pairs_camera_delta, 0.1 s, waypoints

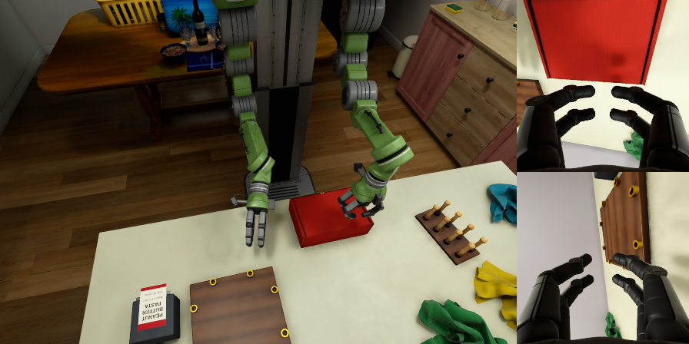R -10 213 832, -7 95 -31, 5 31 95, 30, tips 18 -23 147, 18 22 147, -18 22 147, -18 -23 147. L 302 126 852, -10 68 72, 98 -8 21, 20, tips 18 18 130, 18 -18 131, -18 -18 131, -18 18 131. Base. Camera 929, -3 -61 -79

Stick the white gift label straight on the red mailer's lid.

R: position x=-2 y=+0 z=+0 rotation rx=+0.1 ry=-0.1 rz=-0.2 grip=-1 thumb thumb_x=+0 thumb_y=+0 thumb_z=+0 index index_x=+0 index_y=+1 index_z=+0 middle middle_x=+0 middle_y=+0 middle_z=+0 ring ring_x=+0 ring_y=+0 ring_z=+0 | L: position x=-2 y=+0 z=+0 rotation rx=+0.1 ry=+0.4 rz=+0.2 grip=+1 thumb thumb_x=+0 thumb_y=+0 thumb_z=+1 index index_x=+0 index_y=-1 index_z=+0 middle middle_x=+0 middle_y=+0 middle_z=+0 ring ring_x=+0 ring_y=+1 ring_z=+0 | base forward=+2 left=-93 turn_left=+0.6
